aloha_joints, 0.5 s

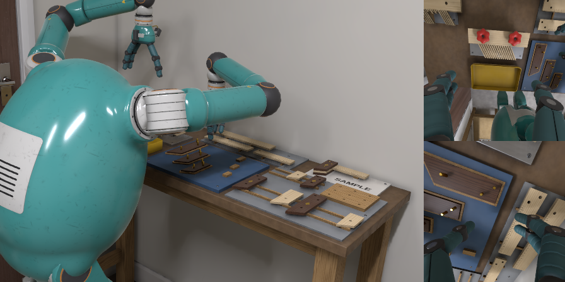R joints 103 41 -63 88 87 -99 47, 523 -53 53, 0 -1 -100, 93 36 -1, 68, tips 0 -42 143, 12 42 144, -12 43 145. L joints 122 74 -66 106 -65 106 -25, 439 198 237, 0 0 -100, 0 -100 0, 126, tips 0 75 145, 12 -74 147, -12 -74 147. Torso joints 417. Base. Camera -854 -1062 640, 76 56 -34, 61 -79 5
[2.135, 1.291, -1.145, 1.856, -1.136, 1.849, -0.437, 1.00, 0.000, 0.075, 0.145, 0.012, -0.074, 0.147, -0.012, -0.074, 0.147, 1.791, 0.718, -1.108, 1.541, 1.518, -1.720, 0.826, 0.54, 0.000, -0.042, 0.143, 0.012, 0.042, 0.144, -0.012, 0.043, 0.145, 0.417, 0.000, 0.000, 0.000]

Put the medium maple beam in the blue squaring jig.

[2.133, 1.290, -1.145, 1.857, -1.137, 1.847, -0.437, 1.00, 0.000, 0.075, 0.145, 0.012, -0.074, 0.147, -0.012, -0.074, 0.147, 1.831, 0.574, -1.132, 1.204, 1.459, -1.684, 0.975, 0.37, 0.000, -0.029, 0.130, 0.012, 0.030, 0.131, -0.012, 0.031, 0.131, 0.418, 0.000, 0.000, 0.000]
